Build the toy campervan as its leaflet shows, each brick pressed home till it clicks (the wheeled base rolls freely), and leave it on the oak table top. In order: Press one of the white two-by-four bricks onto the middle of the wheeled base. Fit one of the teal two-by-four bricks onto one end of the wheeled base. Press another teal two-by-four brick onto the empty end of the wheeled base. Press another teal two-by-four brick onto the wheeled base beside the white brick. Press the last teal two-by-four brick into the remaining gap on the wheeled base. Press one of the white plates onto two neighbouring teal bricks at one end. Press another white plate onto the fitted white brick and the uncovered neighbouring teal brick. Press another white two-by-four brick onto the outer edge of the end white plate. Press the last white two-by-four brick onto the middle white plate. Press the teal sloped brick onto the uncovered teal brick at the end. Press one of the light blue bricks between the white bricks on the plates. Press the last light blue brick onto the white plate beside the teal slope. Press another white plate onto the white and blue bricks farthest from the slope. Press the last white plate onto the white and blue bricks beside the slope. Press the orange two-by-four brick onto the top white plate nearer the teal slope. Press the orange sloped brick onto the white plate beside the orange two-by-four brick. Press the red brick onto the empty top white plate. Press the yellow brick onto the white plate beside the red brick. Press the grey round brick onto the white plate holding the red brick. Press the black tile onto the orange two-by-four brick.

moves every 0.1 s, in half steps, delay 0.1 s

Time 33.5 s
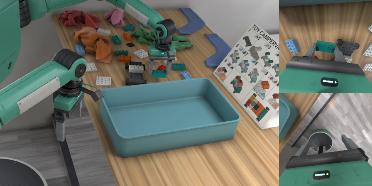C535 R468701487500600500473500404110e407659419 L540741637501600500400501490062e468668694

L398500479500508502500e465498535
L420500482500506502500e472498527
L448500488
L472502494499502502500
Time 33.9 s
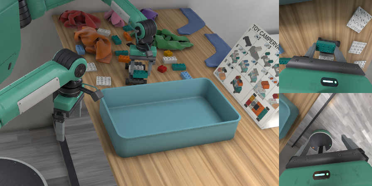C535 R468701487500600500473500404110e407659419 L523741633500600500400500495062e462667700

L489502498
L496500499
hold
hold
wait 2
